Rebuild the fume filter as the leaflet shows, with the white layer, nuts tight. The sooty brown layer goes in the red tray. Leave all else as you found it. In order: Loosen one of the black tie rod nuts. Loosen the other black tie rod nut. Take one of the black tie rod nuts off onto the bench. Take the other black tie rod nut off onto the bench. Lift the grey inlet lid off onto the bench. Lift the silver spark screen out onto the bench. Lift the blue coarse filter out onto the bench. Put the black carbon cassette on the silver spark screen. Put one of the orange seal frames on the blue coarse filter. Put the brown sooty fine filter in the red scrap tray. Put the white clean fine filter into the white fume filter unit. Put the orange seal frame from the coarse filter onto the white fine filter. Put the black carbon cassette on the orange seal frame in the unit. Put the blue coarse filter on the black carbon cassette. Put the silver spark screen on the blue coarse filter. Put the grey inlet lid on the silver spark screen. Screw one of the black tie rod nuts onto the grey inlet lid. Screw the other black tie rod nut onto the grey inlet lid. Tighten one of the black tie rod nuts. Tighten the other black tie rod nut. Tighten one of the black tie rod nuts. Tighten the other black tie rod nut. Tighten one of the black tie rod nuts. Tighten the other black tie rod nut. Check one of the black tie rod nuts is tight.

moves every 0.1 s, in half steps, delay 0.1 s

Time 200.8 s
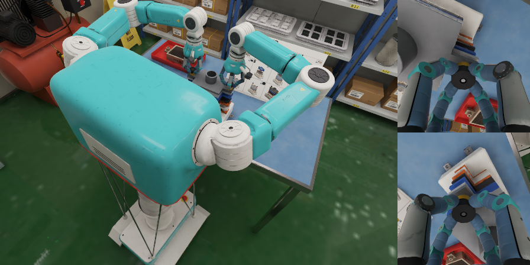C552 R543653431500600500405500530024t500483623i518500622m500520622r480500623e587604375 L503654451500600500422500437022t500517622i518500622m500482622r483500622e437610480

hold
R497496499500504500500t500513493m500479489r522500488
R497496499500532500500t500516491i480500489m500476486r526500485
R497496499500562500500 Li474501484r525501485
R499496498500578500500t500514493i483500491m499479489r522500488 Li474501484r525501485
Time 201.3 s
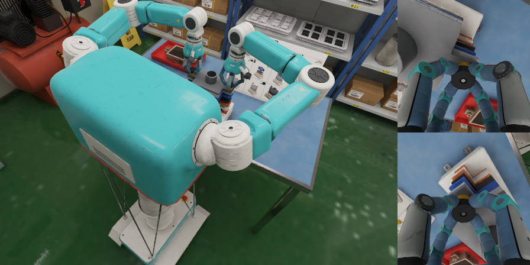C552 R543653431500600500408500539023t500483623i518500622m500519622r481500623e587604375 L503654451500600500422500437022t500517622i518500622m500482622r483500622e437609480

R499496498500582500500t500516491i480500489m499478488r523500486 Li474501484r525502485
R499496498500582500500i479500488m500477487r524500486 Li474502484r525502485
R499496498500578500500 Li474502484r525502485
R499496498500560500500t500517491e498492501 Li474502484r525502485
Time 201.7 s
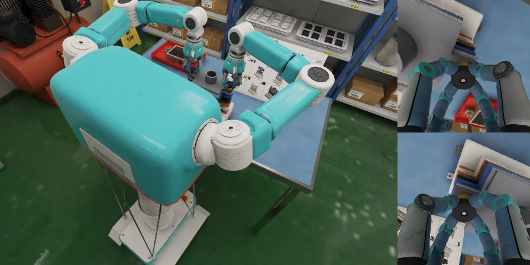C552 R543653431500600500444500583022t500483622i518500622m500518622r482500622e587603375 L503654451500600500422500437022t500517622i518500622m500482621r483500622e437609480

R499498498500476500500 L499498498500500500500i474502484r525502485
Li474502484r525502485
Ri477500487m500475485r524500485 Li474502484r525502485
Li474502483r525502485
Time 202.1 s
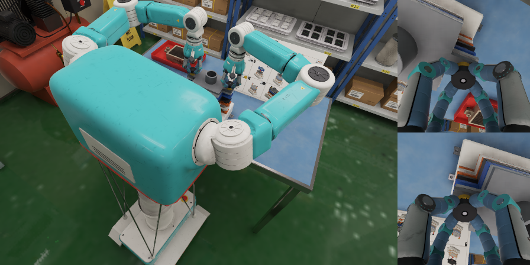C552 R543653431500600500445500584022t500483622i518500622m500519622r482500622e587603375 L503654451500600500423500436022t500517622i518500622m500482621r483500622e437609480

Li474502483r525502485
R497496499500512500500t500516491i478500488m500476487r523500487 L499498498500512500500i474502483r525502485
R497496499500534500500 L499498498502534499500t500482489i474502484r525502485
R497498499501550502500 L499496498502552499500i474502484r525502485
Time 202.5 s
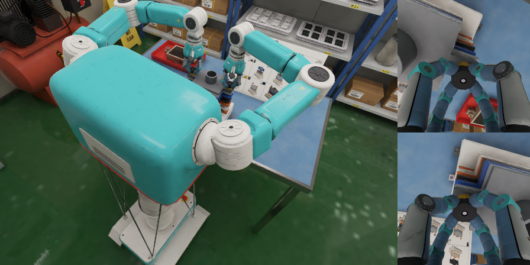C552 R543653431500600500451501587023t500483622i518500622m500519622r482500622e587603375 L503654451500600500419500441022t500517622i518500622m500482621r483500622e437609480

R497498499501556502500 L499498498500558500500i474502483r526502484
R497498499500548500500t500509495i487500494m500485493r514500493 L499498498500550500500t500489494i484502492m500515493r516502492
R496498501500526500500t500499500i498500499m500497499r500501500 Lt500498499i498500499m500502499r503500499
Rt500497500i501500499m500500499r498500500 Lt500503501i503500501m500501500r501500500
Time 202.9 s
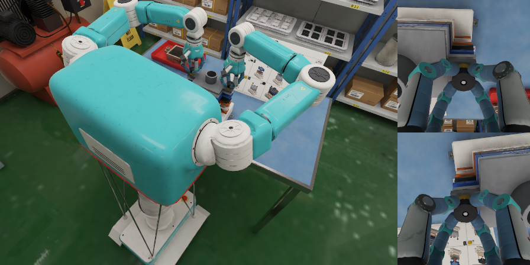C552 R543653431500600500482500598024t500484622i519500622m500521623r482500622e587603375 L503654451500600500404500472024t500516621i516500621m500479622r480500623e437609480

R500498500500504500500t500497500i502500500m500502499r498500500 L502498503500504500500t500504500i504500500m500500499r500500499
R500492500t500497500i503500500m500503500r497500500 L501494502t500504500i504500500m500499499r498500499
R499482498t500492500i507500500m500507500r493500500 L499482498500500500500t500507500i507500500m500494500r494500499
R501462497t500484501i516500501m500515501r484500500 L496462498500494500500t500515501i517500501m500484501r483500500
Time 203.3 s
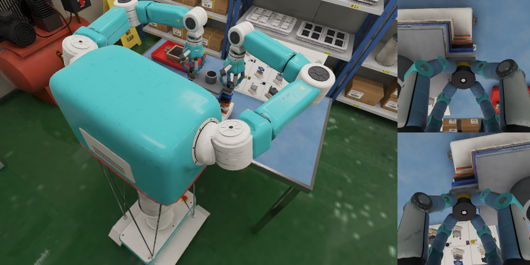C552 R543652431500600500485500599030t500479622i522500622m500523622r479500623e587603375 L503653451500600500403500474030t500521622i522500622m500478622r479500622e437609480

R504440492i514500501m500513501e499486498 L492440498500490500500t500514501i514500501m500487501r485500501e493456500
R518432480t500495500i505500500m500504500r494500500e511466478 L472432502500488500500t500506501i506500501m500494501r494500501e471440503
R541440457t500492500i508500500m500508500r491500500e531462450 L441438509500490500500t500508500i509500500m500491500r491500500
R559452437t500485500i515500500m500515500r485500500e543472429 L414450513500492500500t500515500i515500500m500485500r485500500
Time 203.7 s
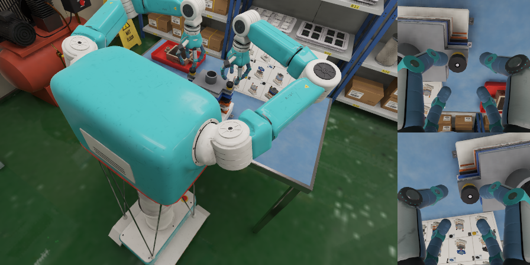C552 R546641429500600500485500599055t500466623i534500623m500534623r466500623e588598373 L499642452500600500406500467055t500534623i534500623m500466623r465500623e434601480

R568464426t500478500i522500500m500522500r478500500 L401462515500494500500t500521500i522500500m500478500r478500500
R569468428i518500500 L401468515500494500500t500516500i517500500m500483500r483500500
R565470436 L408472515500494500500
R551476447 L426478510
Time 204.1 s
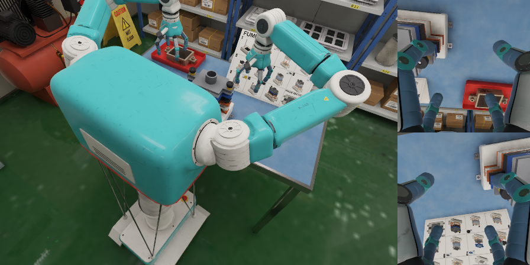C552 R560633414500600500485500599096t500445623i554500623m500554623r446500623e597593356 L479634456501600500407501463096t500555623i554500624m500446624r446500624e415596482

R534482464 L451484507498498501500
R520490479 L473490504
L488494501
R501498497
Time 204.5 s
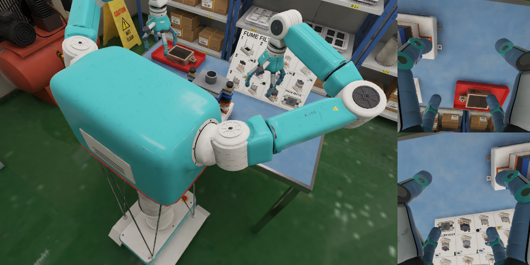C552 R566630407500600500485500599099t500443623i556500623m500556623r444500623e600592346 L470631458500600500408500461099t500556623i556500623m500444623r444500623e403595481

hold
hold
hold
hold
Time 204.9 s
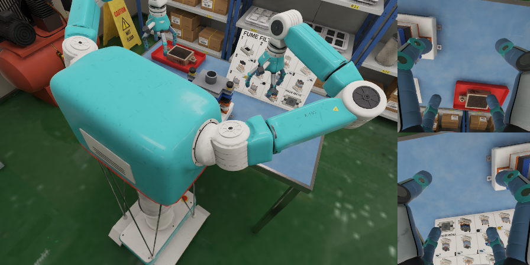C552 R566631407500600500485500599099t500443623i556500623m500556623r444500623e600592346 L470631458500600500408500461099t500556623i556500623m500444623r444500623e403595481

hold
hold
hold
hold
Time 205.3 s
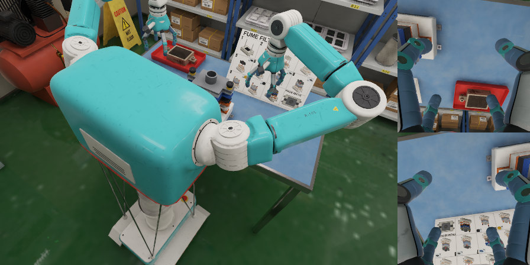C552 R566631407500600500485500599099t500443623i556500623m500556623r444500623e600592346 L470631458500600500408500461099t500556623i556500623m500444623r444500623e403595481

done
